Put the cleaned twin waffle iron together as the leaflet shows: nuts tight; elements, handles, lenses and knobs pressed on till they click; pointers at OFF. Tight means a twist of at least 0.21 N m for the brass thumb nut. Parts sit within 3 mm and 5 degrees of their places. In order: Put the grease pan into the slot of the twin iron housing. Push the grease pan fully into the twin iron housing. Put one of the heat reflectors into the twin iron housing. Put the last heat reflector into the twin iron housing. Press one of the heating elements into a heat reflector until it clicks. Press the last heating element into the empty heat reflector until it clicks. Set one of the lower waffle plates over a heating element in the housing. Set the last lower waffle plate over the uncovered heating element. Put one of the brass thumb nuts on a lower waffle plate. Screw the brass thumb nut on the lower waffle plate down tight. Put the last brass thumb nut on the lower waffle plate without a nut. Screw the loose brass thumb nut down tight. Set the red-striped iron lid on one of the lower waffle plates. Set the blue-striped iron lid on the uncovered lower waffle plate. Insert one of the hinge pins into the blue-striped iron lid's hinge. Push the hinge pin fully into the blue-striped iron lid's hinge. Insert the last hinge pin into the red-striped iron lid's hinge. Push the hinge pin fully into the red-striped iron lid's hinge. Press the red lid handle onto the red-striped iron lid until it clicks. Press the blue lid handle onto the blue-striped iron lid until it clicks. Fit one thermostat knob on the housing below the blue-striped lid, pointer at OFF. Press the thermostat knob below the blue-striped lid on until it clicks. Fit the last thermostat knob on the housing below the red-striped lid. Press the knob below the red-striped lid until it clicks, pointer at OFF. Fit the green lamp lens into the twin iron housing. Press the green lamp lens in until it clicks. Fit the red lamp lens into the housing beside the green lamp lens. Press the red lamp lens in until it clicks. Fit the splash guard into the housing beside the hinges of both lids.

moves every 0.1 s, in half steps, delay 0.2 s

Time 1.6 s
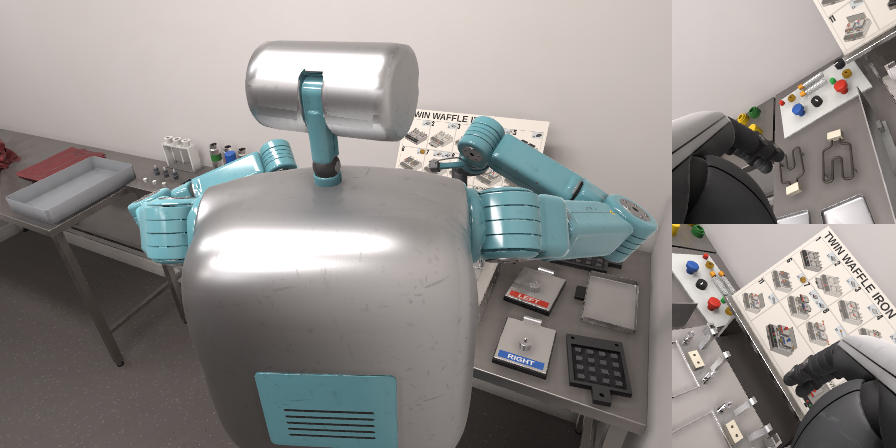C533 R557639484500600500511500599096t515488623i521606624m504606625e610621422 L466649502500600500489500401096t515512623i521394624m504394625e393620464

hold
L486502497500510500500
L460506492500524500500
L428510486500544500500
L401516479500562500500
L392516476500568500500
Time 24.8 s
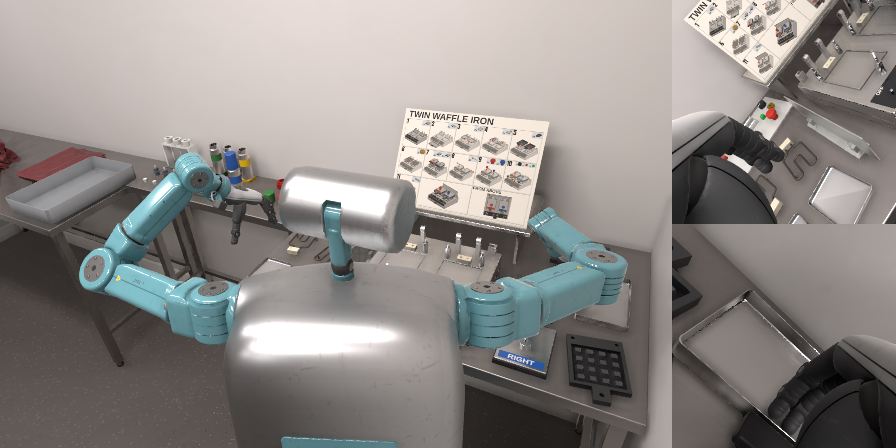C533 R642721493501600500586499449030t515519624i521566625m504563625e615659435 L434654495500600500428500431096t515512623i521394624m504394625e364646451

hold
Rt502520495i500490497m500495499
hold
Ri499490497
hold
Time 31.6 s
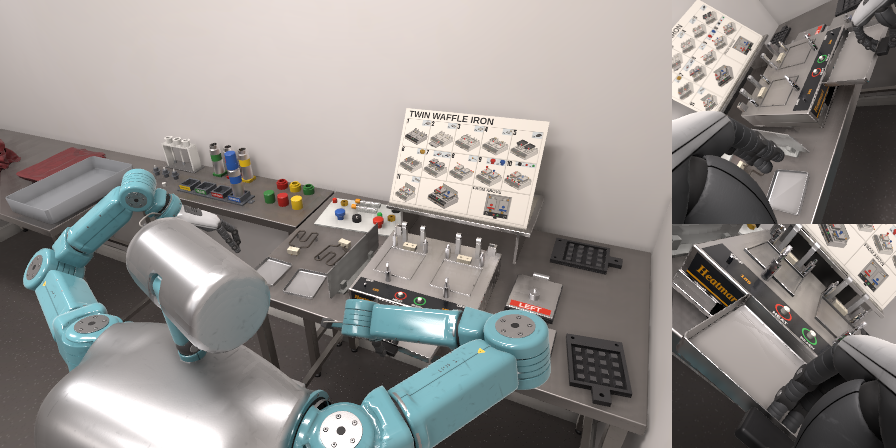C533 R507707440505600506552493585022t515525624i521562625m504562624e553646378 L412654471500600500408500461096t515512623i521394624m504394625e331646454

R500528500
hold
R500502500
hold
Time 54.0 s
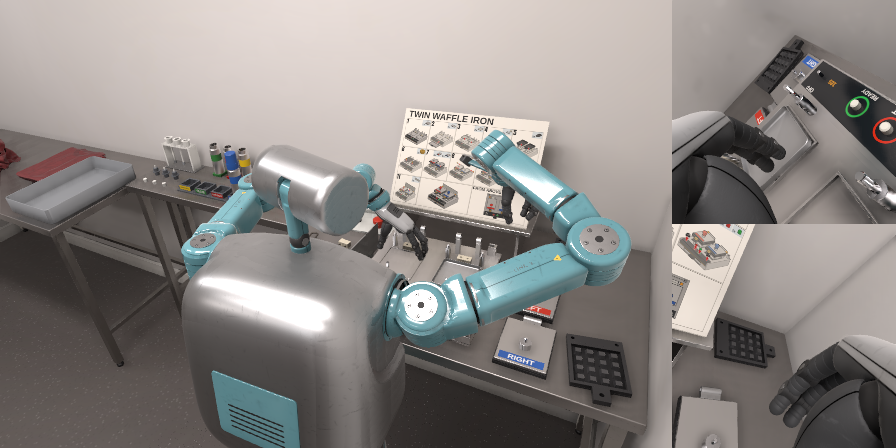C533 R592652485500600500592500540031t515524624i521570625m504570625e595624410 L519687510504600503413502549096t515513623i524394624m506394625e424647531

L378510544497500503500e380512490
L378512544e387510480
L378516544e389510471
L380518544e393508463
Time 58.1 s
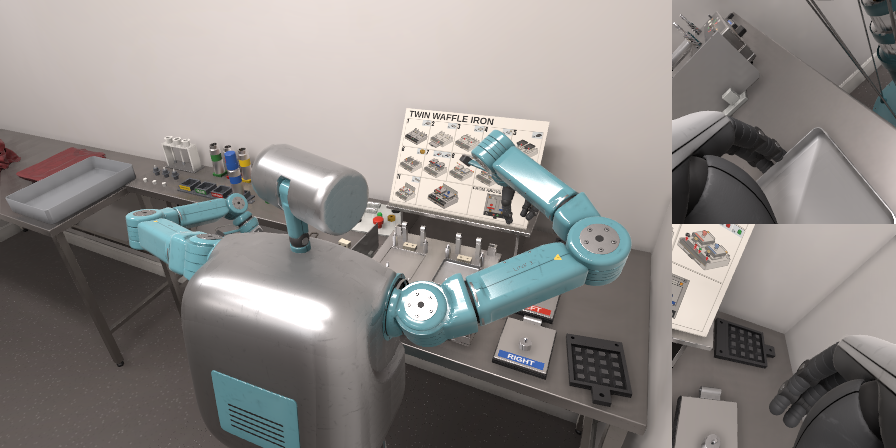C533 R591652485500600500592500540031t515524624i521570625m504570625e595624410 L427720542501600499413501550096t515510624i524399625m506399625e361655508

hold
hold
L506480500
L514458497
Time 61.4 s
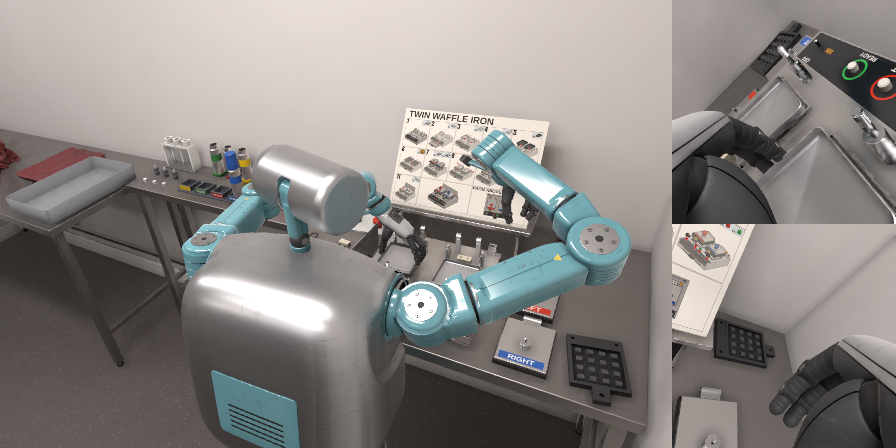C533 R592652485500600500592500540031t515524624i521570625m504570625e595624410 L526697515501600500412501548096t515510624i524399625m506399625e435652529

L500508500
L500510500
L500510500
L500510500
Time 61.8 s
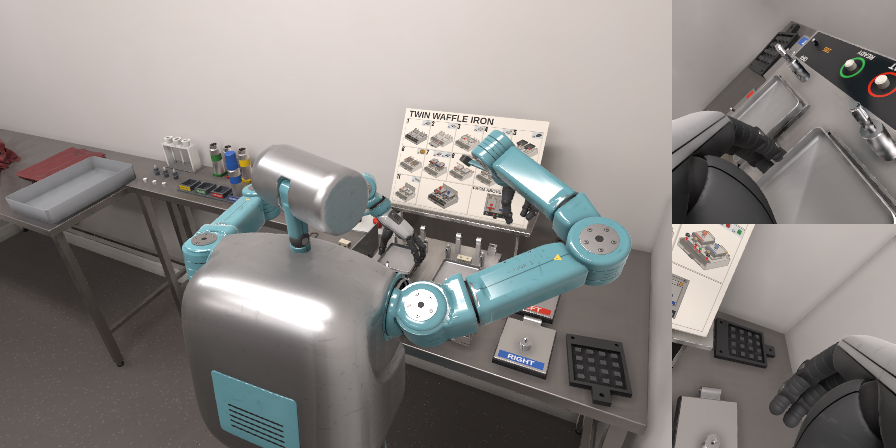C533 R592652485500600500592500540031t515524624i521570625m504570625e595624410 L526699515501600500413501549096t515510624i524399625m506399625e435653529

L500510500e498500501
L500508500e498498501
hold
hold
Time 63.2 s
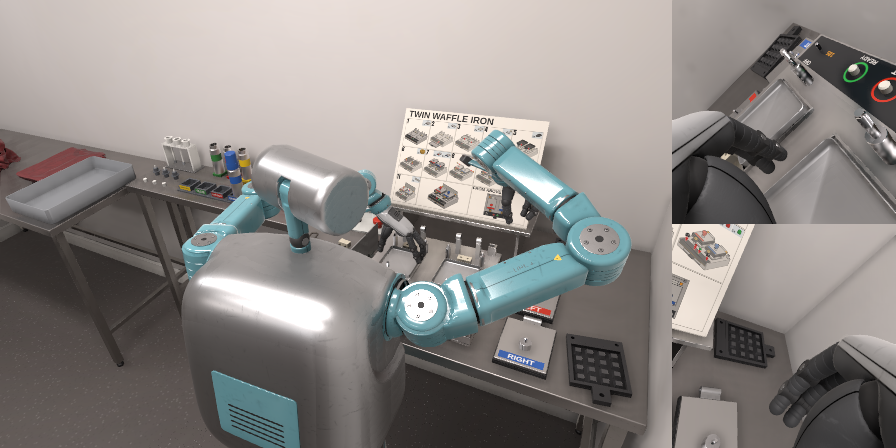C533 R592652485500600500592500540031t515524624i521570625m504570625e595624410 L525692517501600500411501546096t515513622i524397625m506395626e433650529

L437468585500436500500t500482502i500512501m500511500e414462511
L425494599500426500500t500487501i500511500m500511500e410476506
L422514602500422500500t500489500i500510500m500512500e416486501
L424528601498420501500t500489500i500510500m500512500
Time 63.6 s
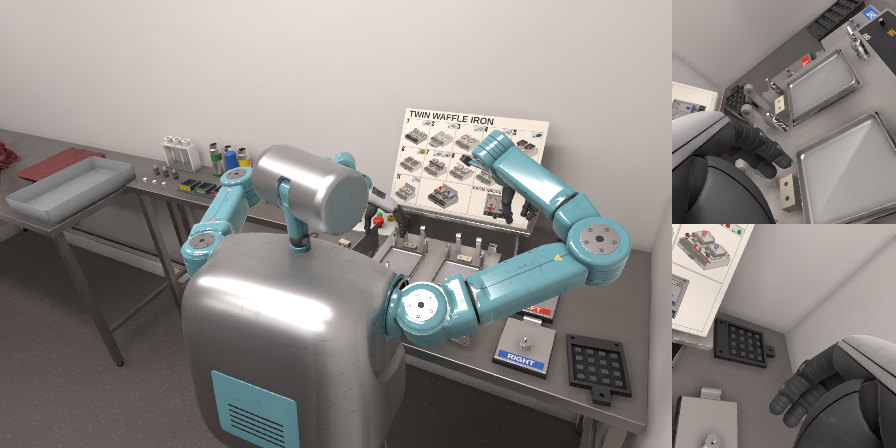C533 R591652485500600500592500540031t515524624i521570625m504570625e595624410 L513685533501600500400501505075t515497625i524408626m506405626e417642531

L426536600498422501500t500489500i500510500m500512500
L427548598501424502500t500489500i500510500m500512500
L431558592501428502500t500491500i500511500m500512500
L442566577500440500500t500500499i500503500m500504500
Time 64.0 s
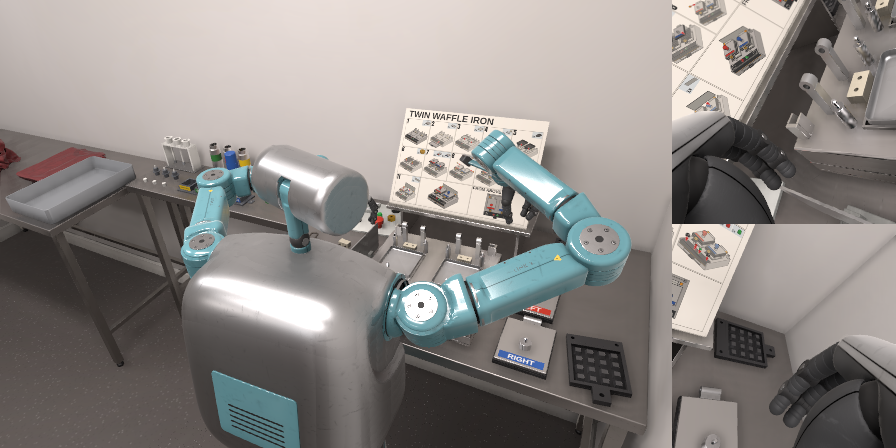C533 R591652485500600500592500540031t515524624i521570625m504570625e595624410 L497692555500600500414500449050t515485625i524420626m506420626e404643531

L456564558500454500500t501497499i500503499m500503499
L473552534501474502500t500499500i500504500m500503500e497516499
L490534513501488502500t500497500i500505500m500504500
L499516503t500497500
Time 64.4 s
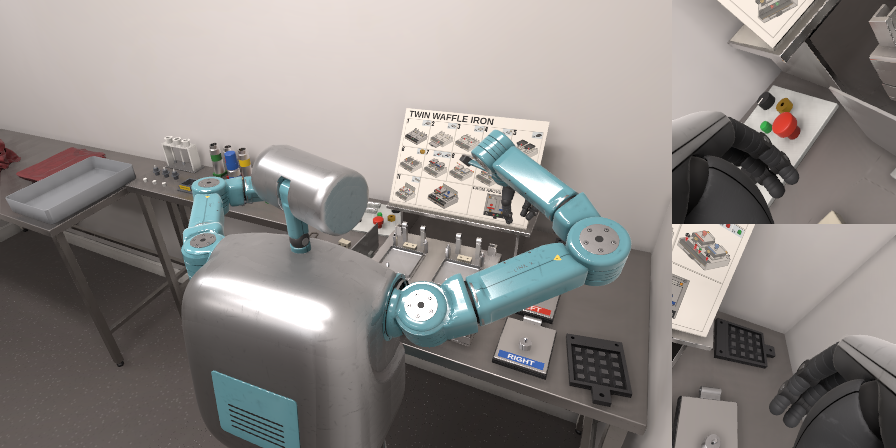C533 R591652485500600500592500540031t515524624i521570625m504570625e595624410 L487705568500600500436500423039t515480624i524426625m506427625e401648530

Lt500496499i500502499m500502499
Lt500499500m500501500
Lt500498500i500501500m500502500
L502502499t500494499i500504499m500504499
L502516499t501487497i499507499m500507498
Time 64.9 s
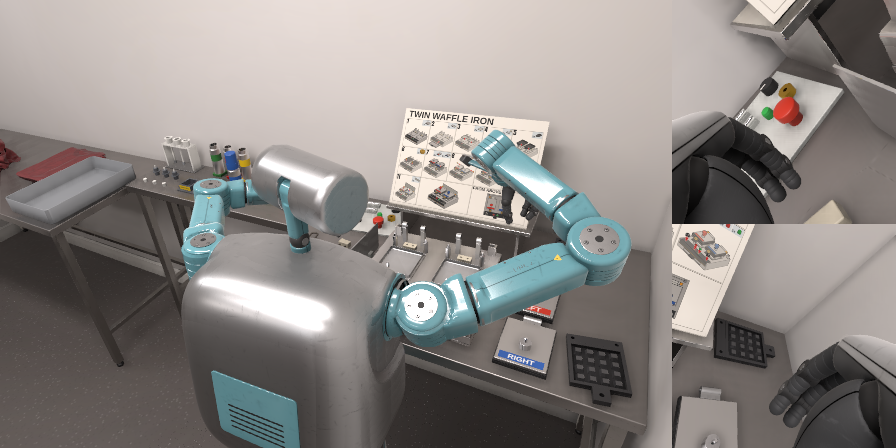C533 R591652485500600500592500540031t515524624i521570625m504570625e595624410 L486707568500600500438500422032t515477624i524430625m506430625e401649530

L503530501499502498500t500501500i500498500m500498500
L501538502t500505501i500496501
L500536500
L499534498
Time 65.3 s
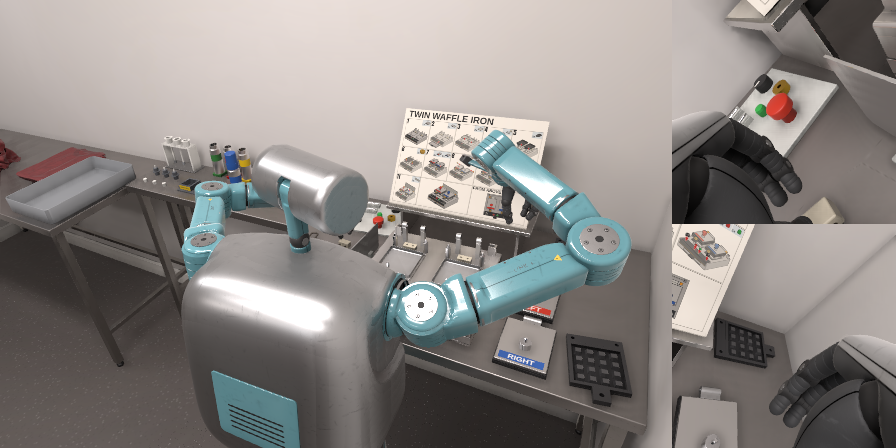C533 R591652485500600500592500540031t515524624i521570625m504570625e595624410 L487713569500600500437500422027t515473623i524432625m506431625e402652530

L500528500t500498500i500502500m500502500
L500518500t500492500i500508500m500508500
Lt500488500i500511500m500511500
L502502499t500496500i500502500m500501500
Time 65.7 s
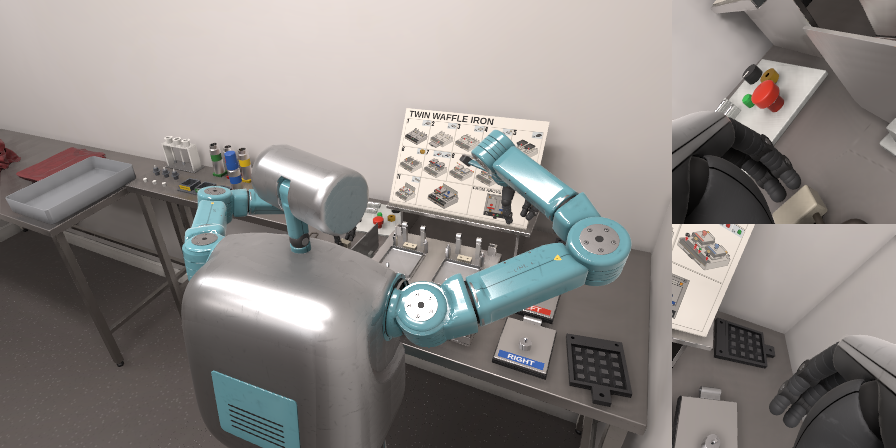C533 R591652485500600500592500540031t515524624i521570625m504570625e595624410 L487719568501600500437500422027t515474624i524432625m506432625e402655530

Lt501485495i499507497m500506497
Lt503471488i498513495m499512494
Lt505464482i497519492m499518491
L500496500t504466483m499517492
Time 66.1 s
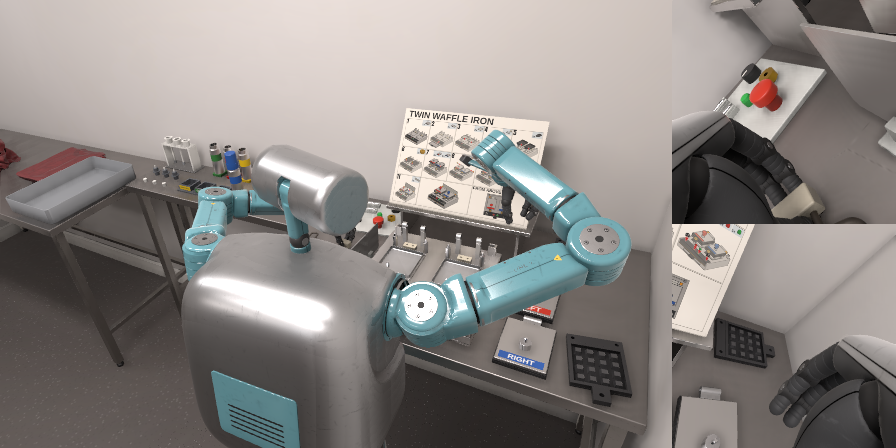C533 R592652485500600500592500540031t515524624i521570625m504570625e595624410 L487719568500600500437500422015t515467623i524437625m506437624e402655530

L500482500t504466483i497520492m500518492
L500464500
L507444495500498500500e499468503
L515426488500496500500i497519493e506460504
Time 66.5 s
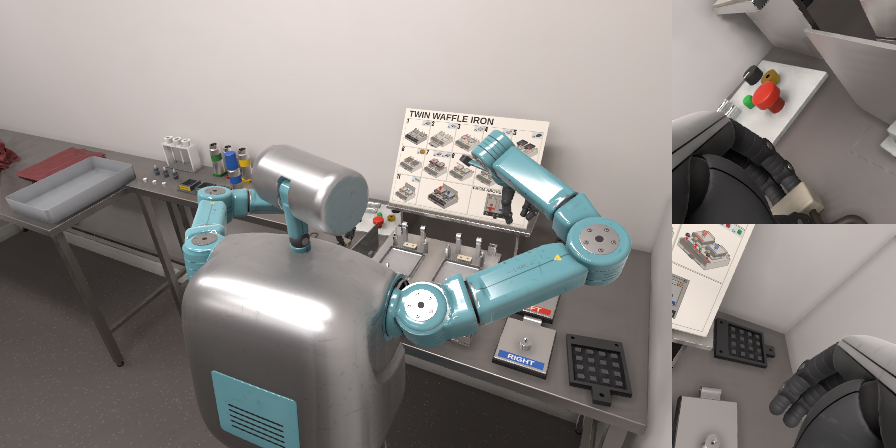C533 R592652485500600500592500540031t515524624i521570625m504570625e595624410 L487715568500600500437500422014t515466623i523438625m508437624e402653530

L533416474500492500500e524460506
L552414462500486500500e543460506
L566420450500484500500e561460506
L572430443500482500500e577462504
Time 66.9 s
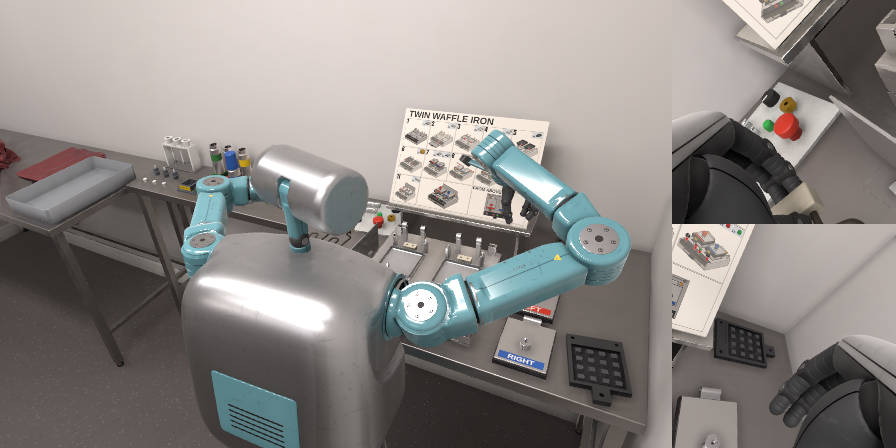C533 R591652485500600500592500540031t515524624i521570625m504570625e595624410 L494698563501600500442501419014t515467623i523438625m508438624e407645531

L577442439501480502500e590466499
L583448437501480502500e598468491
L586454436500478500500t505465482e603470483
L586460436500478500500e604470474
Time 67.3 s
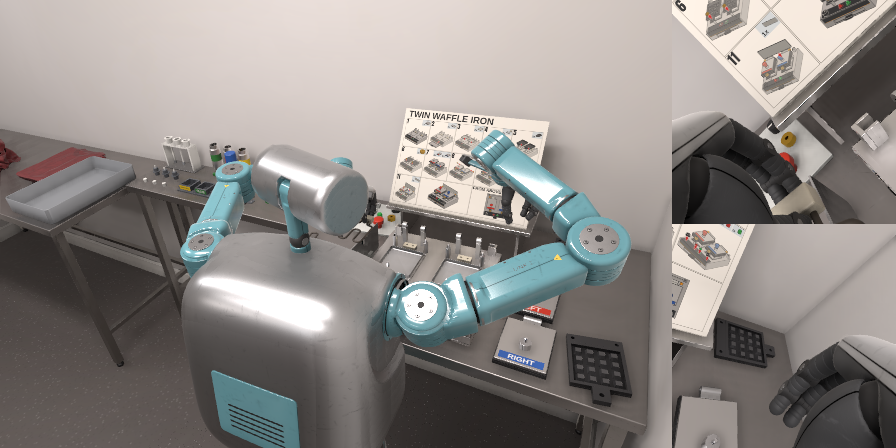C533 R591652485500600500592500540031t515524624i521570625m504570625e595624410 L510685550500600501454501411014t515467623i523438625m508438624e425637530

L578470441500482500500
L565478448500484500500
L546484464500488500500
L526492479499494498500
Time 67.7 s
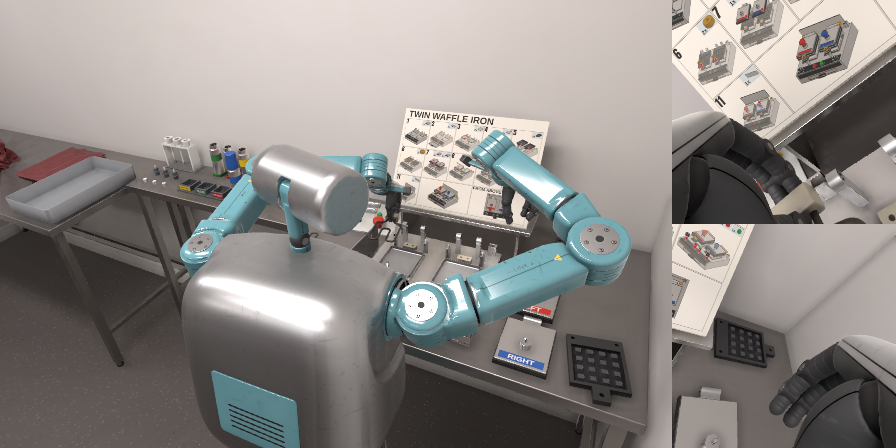C533 R592652485500600500592500540031t515524624i521570625m504570625e595624410 L527678537500600501468501405013t516466623i523438625m508438624e445633524

L510498492
L502500499500500500500
hold
hold
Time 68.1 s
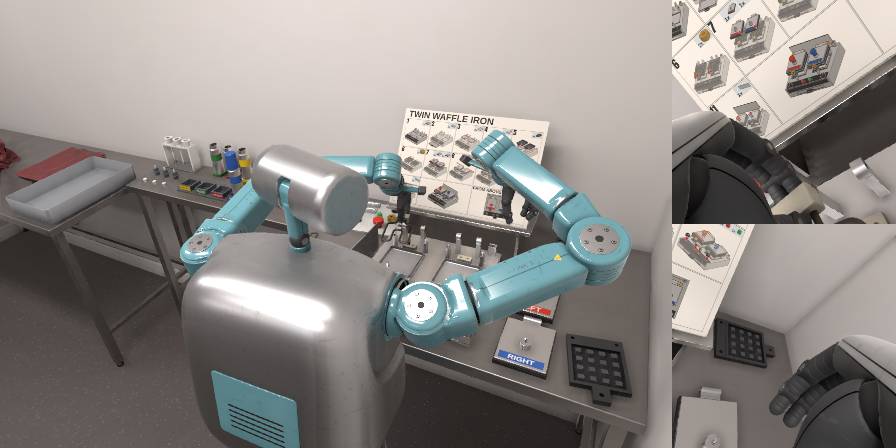C533 R591652485500600500592500540031t515524624i521570625m504570625e595624410 L530677535501600500471501404013t516466623i523438625m508438624e450632522

B500500499
B503504491
B507510475
B512516459
B516521446
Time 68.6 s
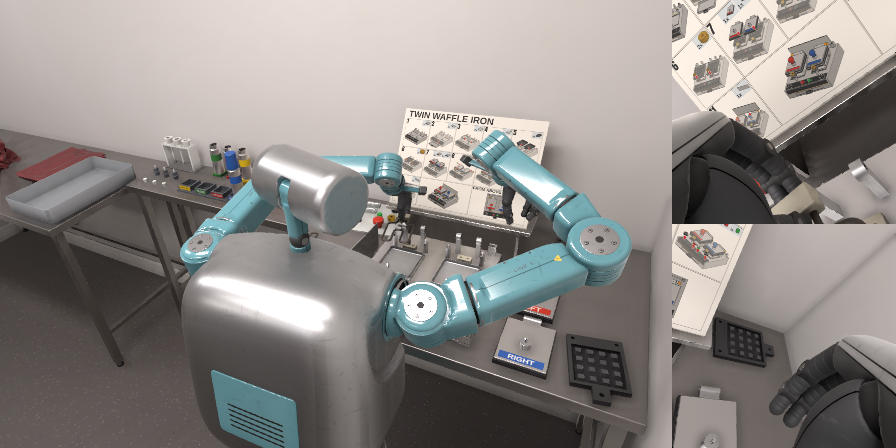C533 R592652483500600500592500538031t515524624i521570625m504570625e594624407 L532677534500600501468501405013t516466623i523438625m508438624e452632524

B518525438
B519526436
B519524438
B516521446
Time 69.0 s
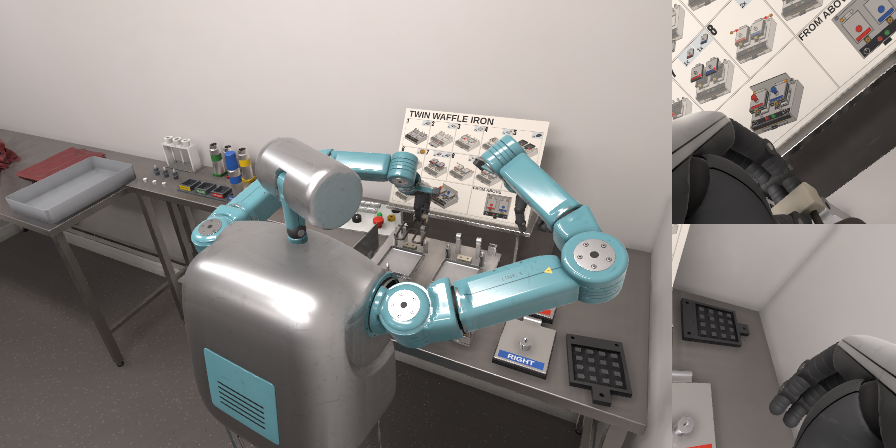C533 R597652471500600500598500522031t515524624i521570625m504570625e585624395 L547677532500600500453501412013t516466623i523438625m508438624e467632536

B512516458
B507510474
hold
hold
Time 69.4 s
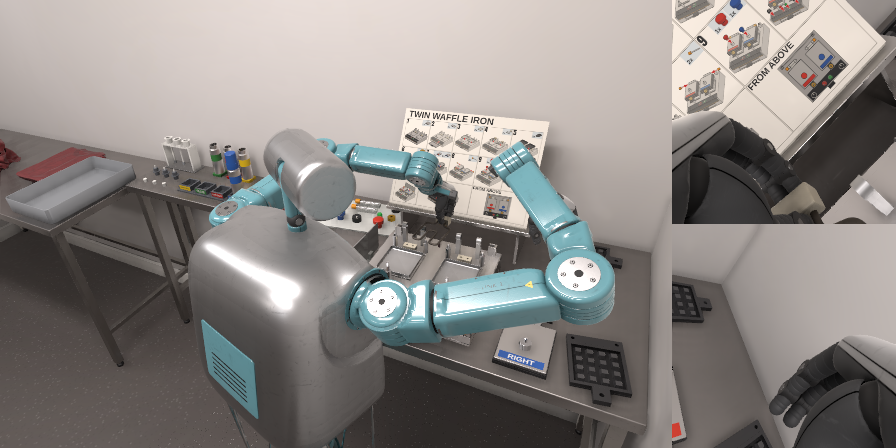C533 R600652460500600500600500507031t515524624i521570625m504570625e578624387 L559677527500600500440500420013t516466623i523438625m508438624e480632543

hold
hold
hold
L512502482500496500500
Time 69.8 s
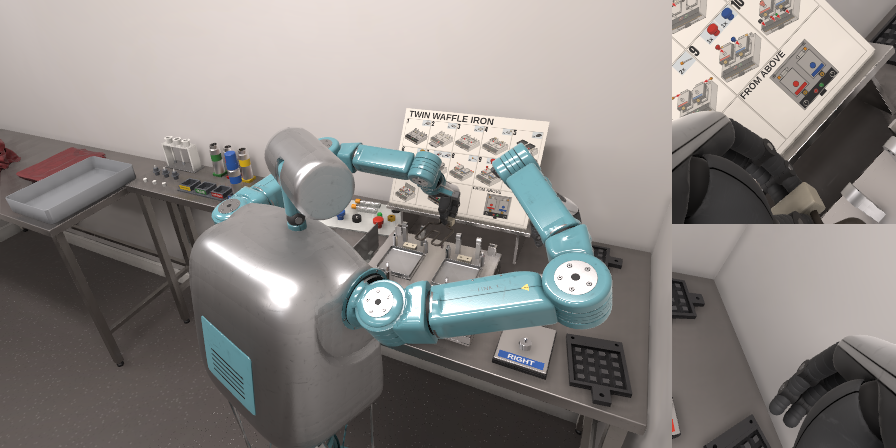C533 R600652459500600500600500506031t515524624i521570625m504570625e578624387 L560677527501600500439501421013t516466623i523438625m508438624e480632542

L526506462500490500500t506465483i498518493m497518491
L537520442500486500500
L542536434500484500500
L534552445500486500500
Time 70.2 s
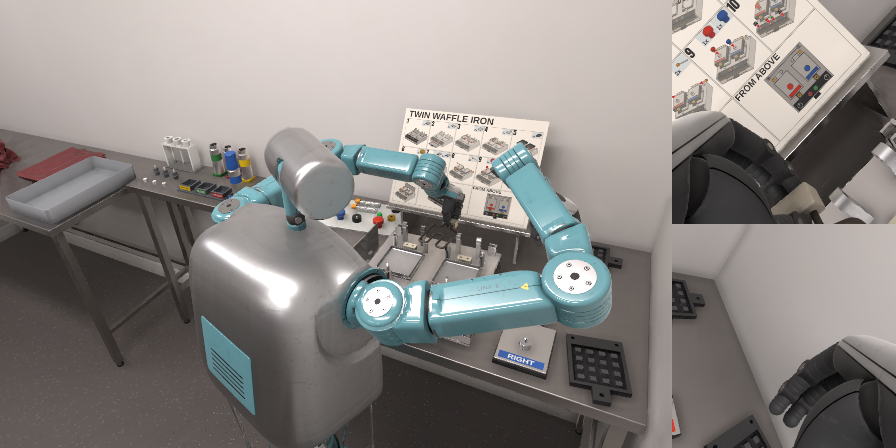C533 R600652459500600500600500506031t515524624i521570625m504570625e578624387 L563678521501600500443501418013t516466623i524438625m507438624e486634535

L520560468500492500500
L508548488
L501528497e503508497
L500512500
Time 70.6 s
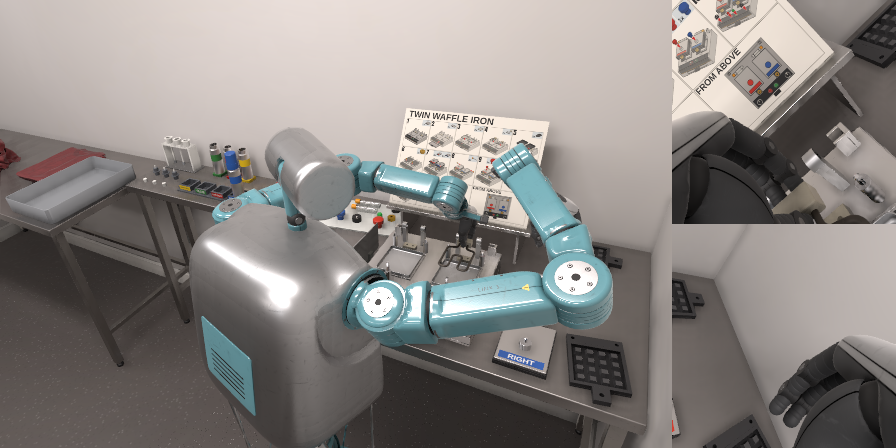C533 R600652459500600500600500506031t515524624i521570625m504570625e578624387 L569690512500600500450500413013t517467624i525438625m506438624e493640526

hold
hold
hold
L500500500498500501500
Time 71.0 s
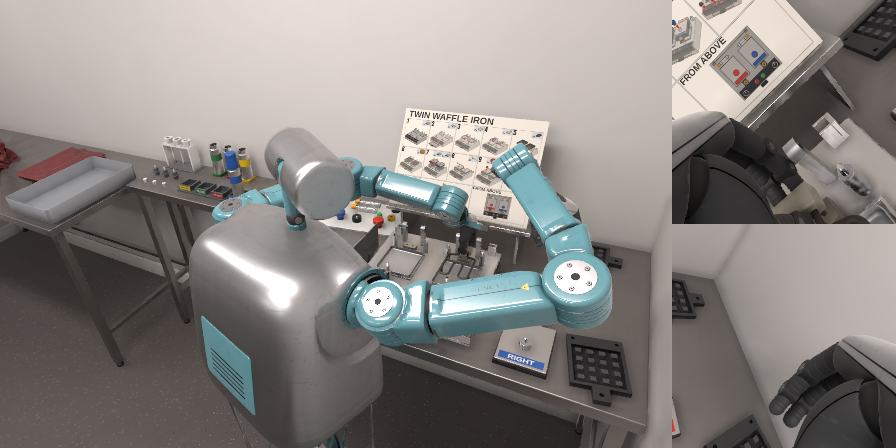C533 R600652459500600500600500506031t515524624i521570625m504570625e578624387 L570692511500600500450500413013t517467624i525438625m506438624e493640526

L498504501496502500500
L498508501496502500500
L498510501
L499510498
L501510497
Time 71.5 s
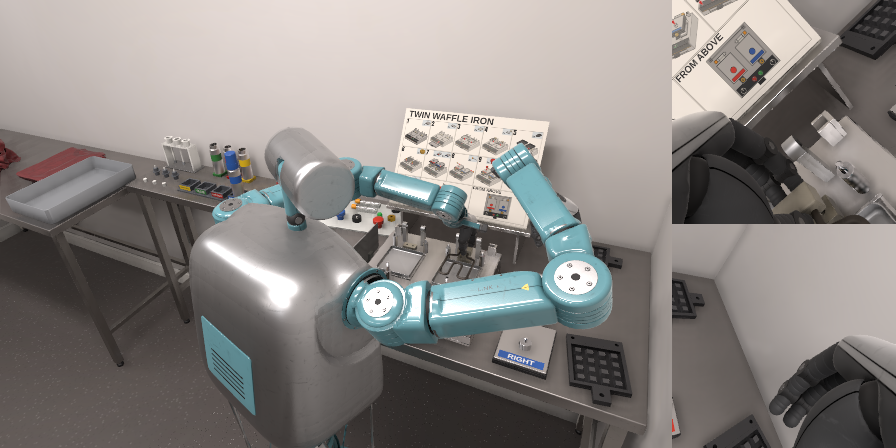C533 R600652459500600500600500506031t515524624i521570625m504570625e578624387 L569693512500600498449498414013t517467624i525438625m506438624e492641527

L502508499e500516500
L500510500e499522503
L498510501e499518503
L500510500t504465482m499516492
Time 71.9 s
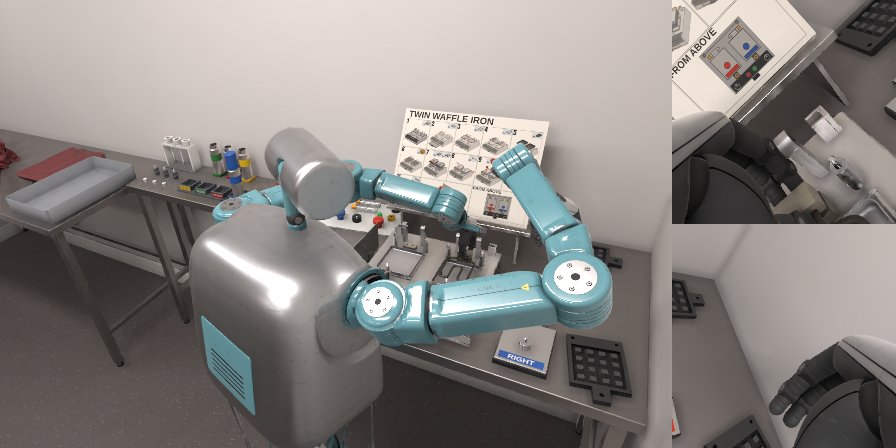C533 R600652459500600500600500506031t515524624i521570625m504570625e578624387 L569696511500600498449498414013t517467624i525438625m506438624e492644527

L500512500
L500516500
L500520500
L500524500
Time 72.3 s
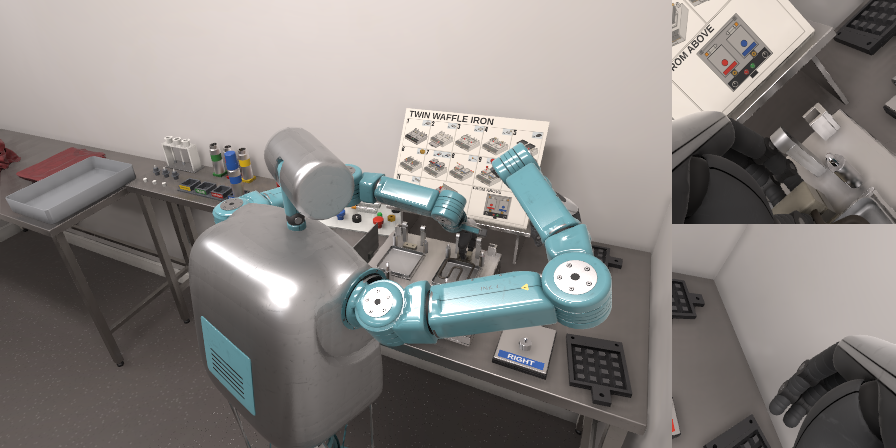C533 R600652459500600500600500506031t515524624i521570625m504570625e578624387 L569696511501600498449499414013t516467623i525438625m506438624e492646527

L500528500
L498532501
L498536501
L500538500
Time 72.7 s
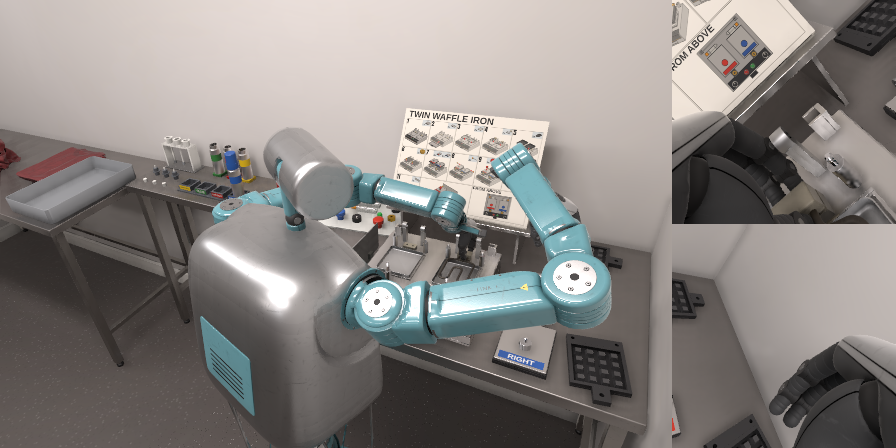C533 R600652459500600500600500506031t515524624i521570625m504570625e578624387 L570697511502600498449500414013t516467623i525439625m506439624e492646527

L500542500
L498542501
L503502501498500501500
L501502502499500503500
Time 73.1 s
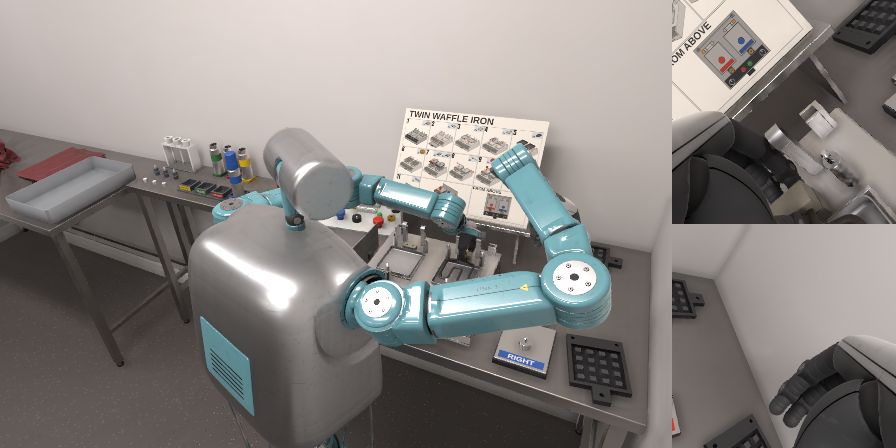C533 R600652459500600500600500506031t515524624i521570625m504570625e578624387 L570698511502600499449500414013t516467623i525439625m505439623e492647527

hold
hold
R500502500
hold
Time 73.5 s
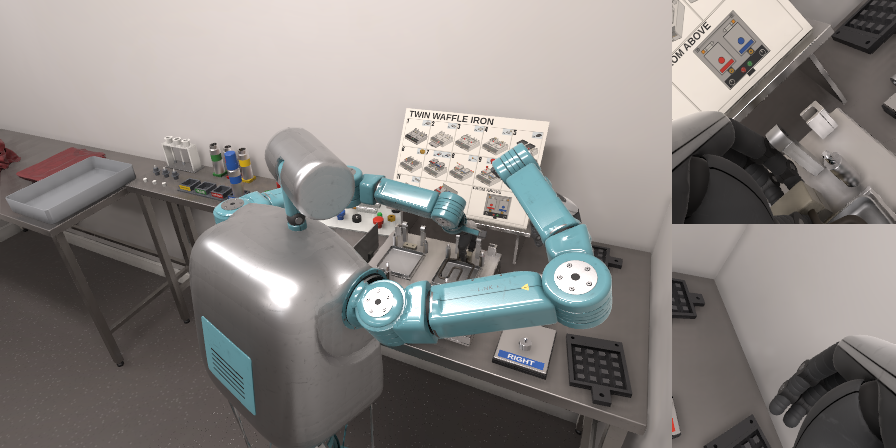C533 R600652459500600500600500506031t515524624i521570625m504570625e578624387 L570698511502600498449499414013t516467623i525439625m505439623e492647527

L501500502
hold
hold
hold
L500500500
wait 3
Lt503467485i496516494m500514494
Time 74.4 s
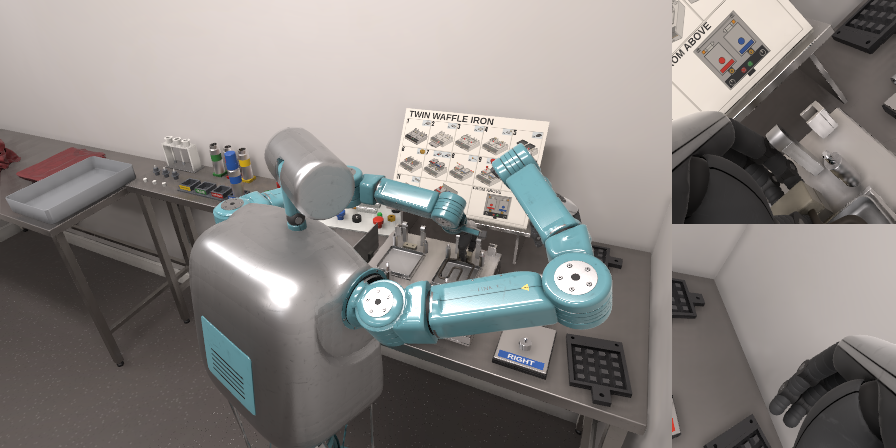C533 R600652459500600500600500506031t515524624i521570625m504570625e578624387 L570697511501600498449499414014t516468624i524439625m506439624e492646527

Lt501484495i498507498m500507498
Lt500501500i501500500m499500500
Li501499500m499499500
Lt500501500i501498500m500498500
Lt500501500i500498500m500498500
Lt500503500i500496500m500496500
Lt500506500i499495500m500494501
Lt499505500m501495501
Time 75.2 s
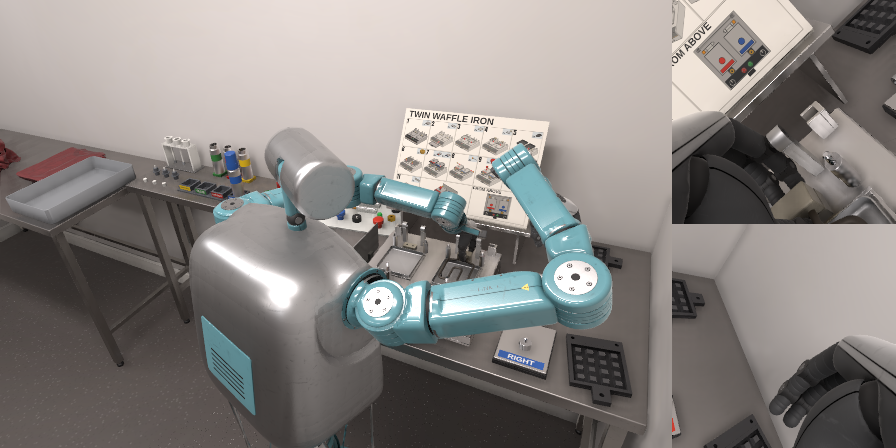C533 R600653459500600500600500506031t515524624i521570625m504570625e578624387 L570697511501600498449499414020t516471624i526436625m505436624e492646527

Lt499503500i499498500m501498501
Li499498500m501499500
L500488500t500501500m500499500
L498472501
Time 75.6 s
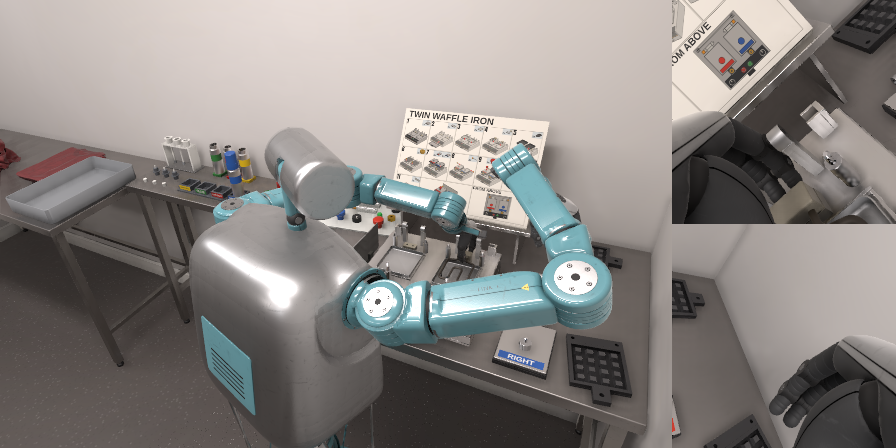C533 R600653459500600500600500506031t515524624i521570625m504570625e578624387 L570697511501600498449499414029t515476624i525432625m506431625e492646527

L497450499i500499500m500499500
L496432500498502501500
L472434511499520503500
L441448526501542502500
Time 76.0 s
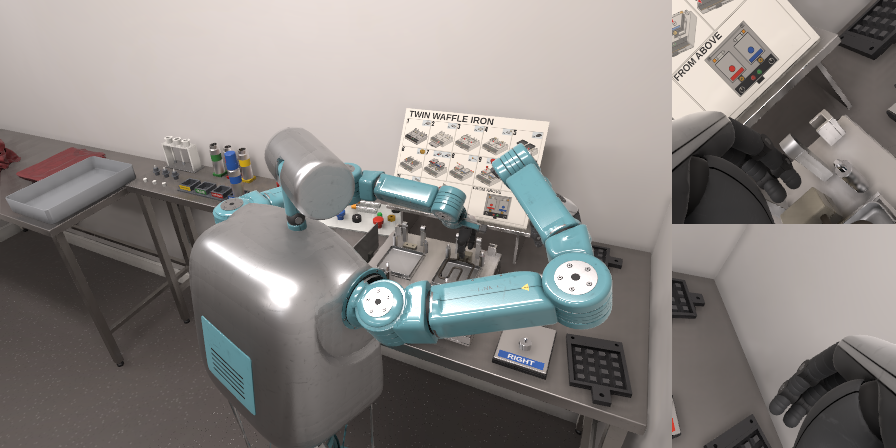C533 R600653459500600500600500506031t515524624i521570625m504570625e578624387 L569690511501600498449499414031t515476624i524430625m506430625e492642528

L410470540500562500500e404488620
L389492546500576500500e374502627
L380508550501582502500e355518616
L379516548501584502500e344528594
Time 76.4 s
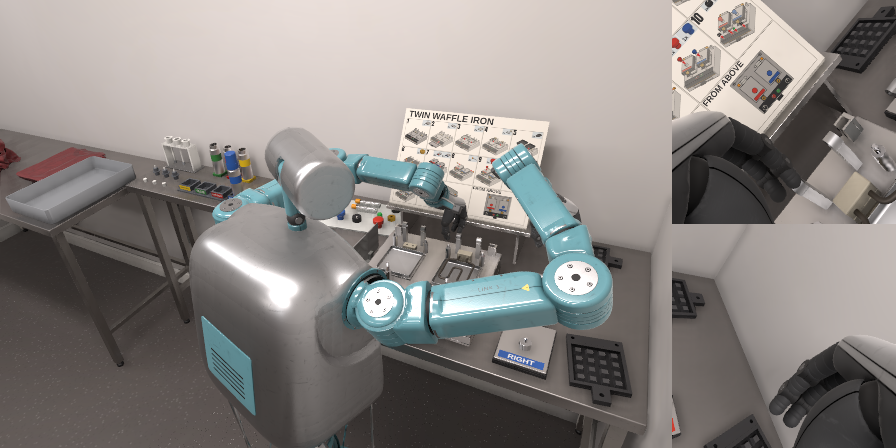C533 R600653459500600500600500506031t515524624i521570625m504570625e578624387 L555680518500600498423499437031t515476624i524430625m506430625e473639550

L379520548499584503500e341530570
L379526548499584503500e339530549
L379528548498584501500
L379530548498584501500
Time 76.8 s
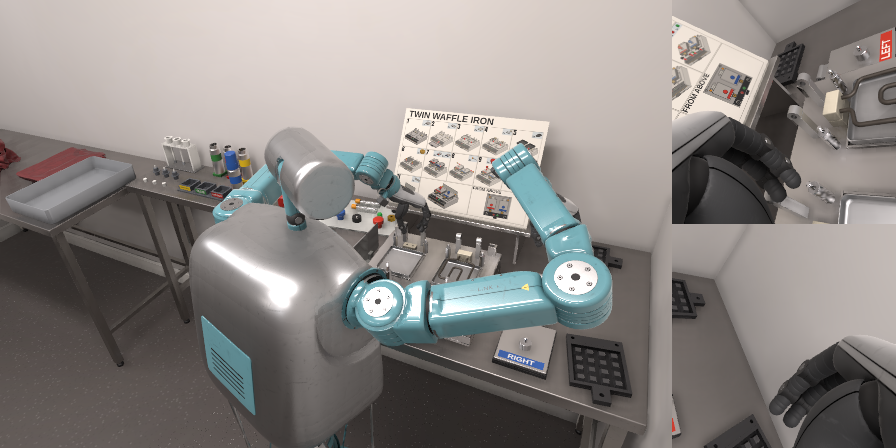C533 R600652459500600500600500506031t515524624i521570625m504570625e578624387 L529683528499600500400499493031t515476624i524430625m506430625e440645566

L380532550500584500500
L380534550500584500500
L380534550498584501500
L380536550499584503500
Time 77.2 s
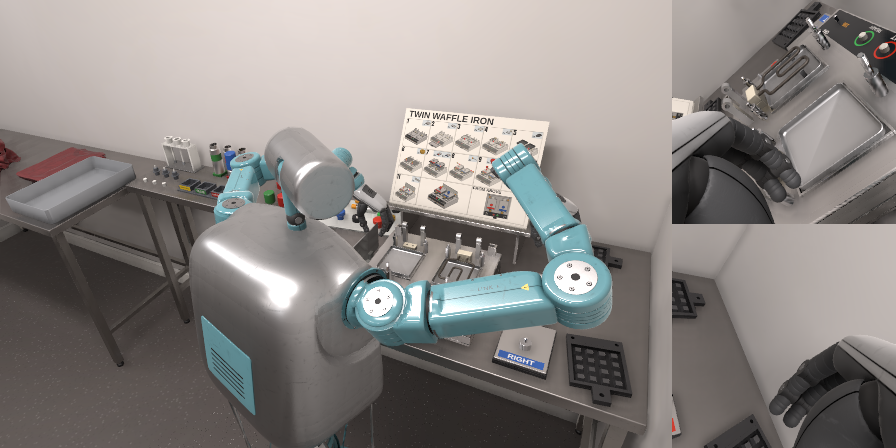C533 R600653459500600500600500506031t515524624i521570625m504570625e578624387 L503690539499600501415499552031t515476624i524430625m506430625e413650567

L380538550501586502500
L380538550500586500500
L379540548498584501500
L379540548499584503500e472500490
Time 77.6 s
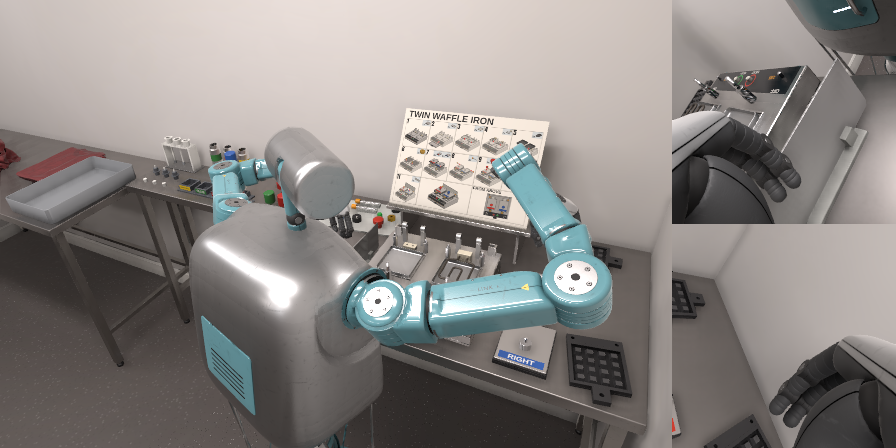C533 R600653459500600500600500506031t515524624i521570625m504570625e578624387 L478697550501600502462499592031t515476624i524430625m506430625e401653564

L387538545501578502500e475496491
L399536542501570502500e475494491
L425528532499554503500e482500492
L452516519499534503500
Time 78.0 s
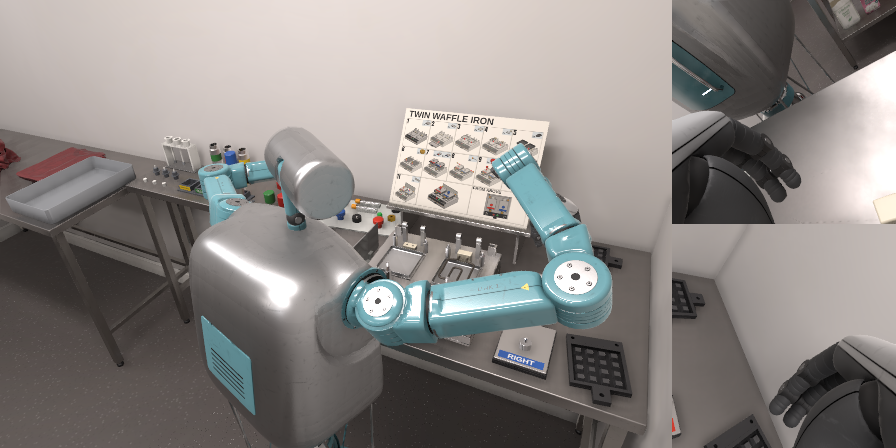C533 R600653459500600500600500506031t515524624i521570625m504570625e578624387 L453705559502600501519499598031t515476624i524430625m506430625e394652561

L476508510501516502500
L493504503
hold
L500502500501500502500
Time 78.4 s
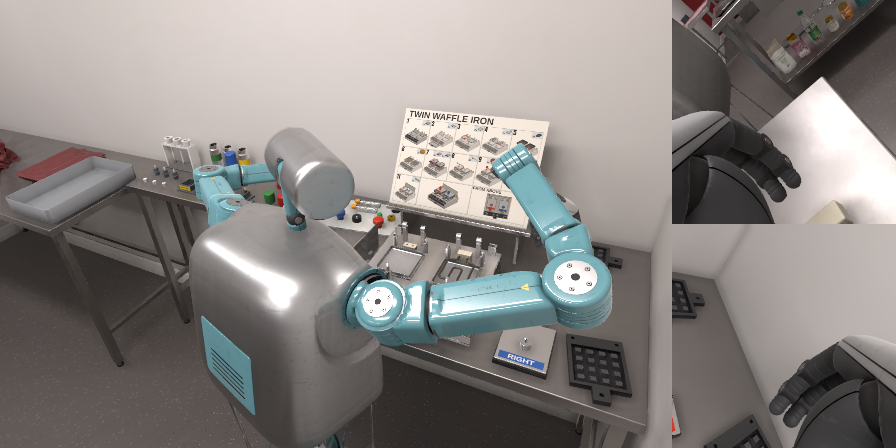C533 R600653459500600500600500506031t515524624i521570625m504570625e578624387 L445708563502600500540499592031t515476624i524430625m506430625e393652560

hold
L500512500
L503526501501500502500
L503534501
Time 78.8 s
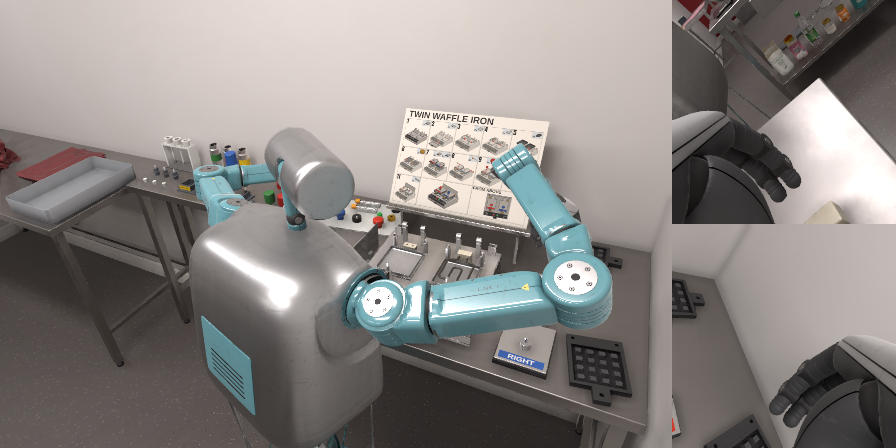C533 R600653459500600500600500506031t515524624i521570625m504570625e578624387 L445708563501600500540499591031t515476624i524430625m506430625e393652561

L503536501
L500532500
L500528500i500501500
L500520500t500494500i500506500m500506500
